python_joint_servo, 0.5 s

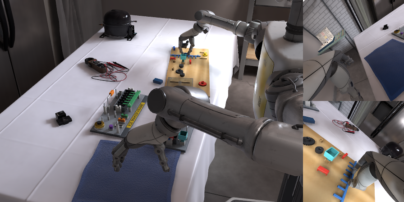R joints -8 68 22 68 87 -63 -38, 412 -825 33, 0 0 -100, 100 4 0, 8, tips 16 34 134, 16 69 135, 7 47 80, -11 43 72. L joints 68 110 -62 131 -99 55 -131, 453 357 257, 0 0 -100, -100 0 0, 104, tips 9 10 133, 25 -112 135, 6 -113 135, -11 -113 131. Torso joints 660. Base. Camera 327 1006 875, 13 -83 -54, -99 -15 -1
right.servo_j([-0.138, 1.188, 0.381, 1.185, 1.516, -1.105, -0.663])
right.gripper.move(0.008)
right.move_thumb(0.016, 0.034, 0.134)
right.move_index(0.016, 0.069, 0.135)
right.move_middle(0.007, 0.047, 0.080)
right.move_ring(-0.011, 0.043, 0.072)
left.servo_j([1.183, 1.913, -1.087, 2.288, -1.735, 0.965, -2.292])
left.gripper.move(0.104)
left.move_thumb(0.009, 0.010, 0.133)
left.move_index(0.025, -0.112, 0.135)
left.move_middle(0.006, -0.113, 0.135)
left.move_ring(-0.011, -0.113, 0.131)
torso.move(0.660)
base.move(0.000, 0.000, 0.000)

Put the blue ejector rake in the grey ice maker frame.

right.gripper.move(0.000)
right.move_thumb(0.018, 0.049, 0.130)
right.move_index(0.019, 0.054, 0.131)
right.move_middle(0.007, 0.047, 0.077)
right.move_ring(-0.011, 0.043, 0.069)
